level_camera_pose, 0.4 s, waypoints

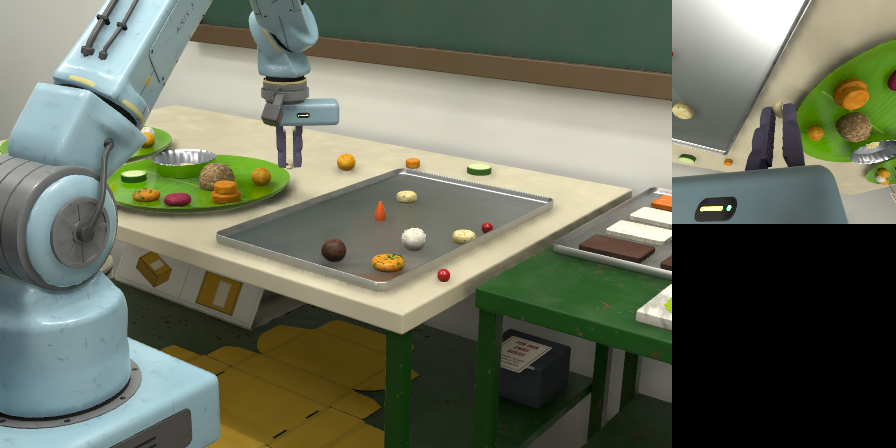R -75 356 1367, 0 100 0, -100 0 -8, 10. Camera 435, 0 32 95, 100 0 0
R481589592500600500400500492010

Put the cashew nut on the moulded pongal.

R465588605500600500413500450008
